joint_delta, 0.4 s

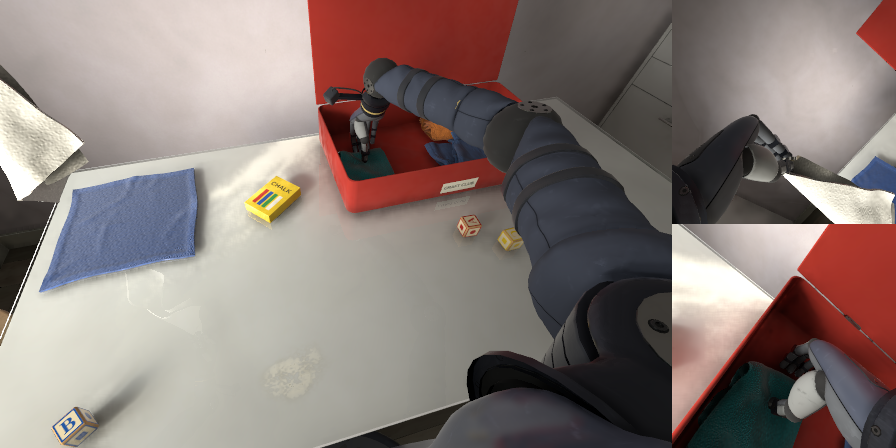R joints 78 42 -84 49 76 -62 24, 685 -409 31, -25 7 -97, 94 -24 -26, 48, tips 15 16 124, 21 78 125, 4 78 125, -13 78 122, -28 81 109. L joints 105 38 -65 84 67 -69 18, 671 163 467, 47 -2 -88, -79 43 -43, 0, tips 13 -37 125, 17 -50 125, 4 -49 127, -13 -47 122, -28 -49 110. Torso joints 581. Base. Head -28 50. Camera 118 -36 548, 57 -30 -77, -47 -88 0

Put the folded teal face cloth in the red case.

R492496501494499508498499t500500500i500500500m500500500r500500500l500500500 L500499500498500500500500t505473489i502515494m501510495r500499500l500499500 B500500500 E500500
